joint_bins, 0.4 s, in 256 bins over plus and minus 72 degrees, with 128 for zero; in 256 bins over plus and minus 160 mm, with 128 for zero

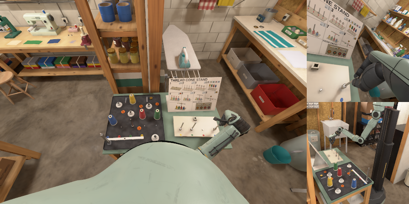R joints 45 18 92 16 -73 -23, 568 -379 975, 5 -2 -100, 93 -36 6, 0, tips 20 40 149, 23 61 150, 8 53 79, -14 50 70. Torso joints 777. Base. Head 12 54. Camera 101 14 1747, 57 12 -81, 20 -98 0

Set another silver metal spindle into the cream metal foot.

128 128 127 128 130 127 0 128 128 128 128 128 128 128 128 128 128 128 128 128 128 128 128 128 128
